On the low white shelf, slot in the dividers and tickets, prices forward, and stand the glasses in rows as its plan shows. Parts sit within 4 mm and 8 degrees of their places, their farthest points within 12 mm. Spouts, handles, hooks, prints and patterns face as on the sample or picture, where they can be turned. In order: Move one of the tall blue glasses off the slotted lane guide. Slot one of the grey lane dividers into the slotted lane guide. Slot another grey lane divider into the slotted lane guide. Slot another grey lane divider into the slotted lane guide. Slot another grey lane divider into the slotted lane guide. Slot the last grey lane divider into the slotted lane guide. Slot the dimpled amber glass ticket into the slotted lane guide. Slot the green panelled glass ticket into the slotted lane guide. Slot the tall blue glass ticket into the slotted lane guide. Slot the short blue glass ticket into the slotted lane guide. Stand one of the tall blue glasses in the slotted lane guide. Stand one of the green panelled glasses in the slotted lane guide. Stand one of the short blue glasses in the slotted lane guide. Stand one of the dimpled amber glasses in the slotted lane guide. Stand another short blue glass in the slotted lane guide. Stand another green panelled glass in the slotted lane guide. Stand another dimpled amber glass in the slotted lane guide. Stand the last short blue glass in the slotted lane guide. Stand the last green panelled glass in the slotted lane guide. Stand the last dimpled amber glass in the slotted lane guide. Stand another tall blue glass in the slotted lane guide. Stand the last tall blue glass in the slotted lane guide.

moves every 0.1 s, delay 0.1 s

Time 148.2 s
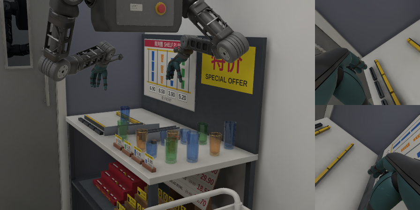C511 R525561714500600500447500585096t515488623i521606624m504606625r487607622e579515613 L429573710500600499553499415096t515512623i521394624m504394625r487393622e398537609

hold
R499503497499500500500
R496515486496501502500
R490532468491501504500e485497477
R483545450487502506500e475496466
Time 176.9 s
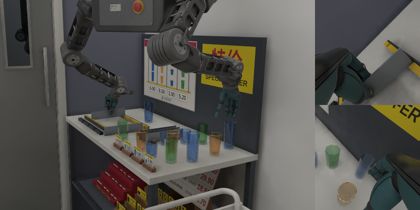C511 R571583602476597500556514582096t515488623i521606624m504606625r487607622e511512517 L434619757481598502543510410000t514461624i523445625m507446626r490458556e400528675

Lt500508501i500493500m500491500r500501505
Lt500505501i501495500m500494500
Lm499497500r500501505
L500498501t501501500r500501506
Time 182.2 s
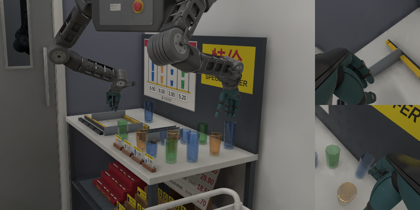C511 R571583602476597500556514582096t515488623i521606624m504606625r487607622e511512517 L444607732496600507549508413018t515469624i524437625m506437625r490460566e387524662

L521501443499501500500e501506479
L521502444e503506478
L520504443499501500500
L520507444499502500500
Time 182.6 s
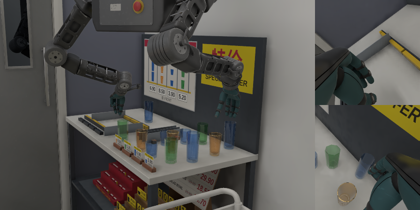C511 R571583602476597500556514582096t515488623i521606624m504606625r487607622e511512517 L452608709497600506548507412019t515470624i524437626m506436625r490460566e387526653

L518509451
L513512463
R500500500 L508511478
hold
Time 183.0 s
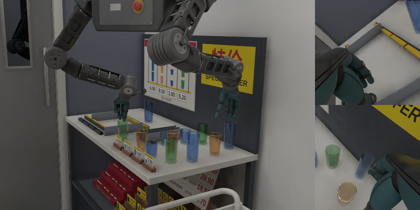C511 R571583601476597500556514582096t515488623i521606624m504606625r487607622e511512517 L459611689497600505546506412019t515470624i524437626m506436625r490460566e391530643

L500502498
hold
hold
L500508501
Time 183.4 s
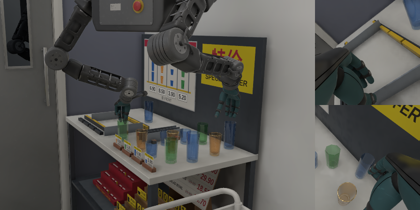C511 R571583602476597500556514582096t515488623i521606624m504606625r487607622e511512517 L460613687497600506546506412019t515470624i524437626m506436625r490460566e392530642

L500516502
L501521502
L501519501e507505503
L500512500
